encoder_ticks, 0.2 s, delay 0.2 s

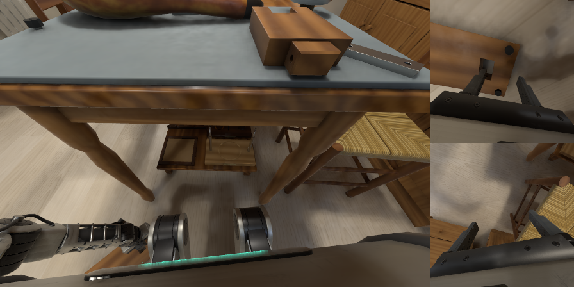R joints 94 122 -79 106 92 -105 -131, 170 -580 628, 0 0 -100, 91 42 0, 109. L joints 28 38 -113 62 37 -22 -70, 198 310 66, 0 1 -100, 59 -81 -1, 66. Torso joints 15. Base. Head -5 53. Camera 114 -7 880, 60 -5 -80, -9 -100 0
3121,3437,1151,3255,3095,854,559,109,2371,2480,758,2754,2466,1799,1249,66,15,0,0,2048,1990,2651

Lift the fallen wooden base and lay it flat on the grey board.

3121,3437,1151,3255,3095,854,559,109,2355,2417,722,2635,2550,1865,1206,66,15,0,0,2048,1990,2651
